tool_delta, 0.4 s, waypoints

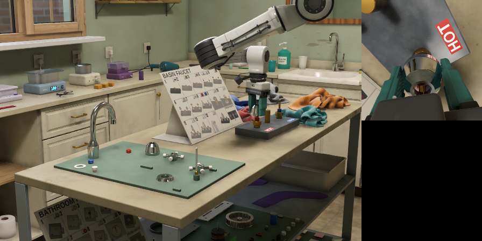R 305 429 2009, 0 100 0, 52 0 -85, 51. Base. Camera 529, 0 23 97, 100 0 0

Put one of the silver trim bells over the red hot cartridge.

R500500533500500500494 B500500500
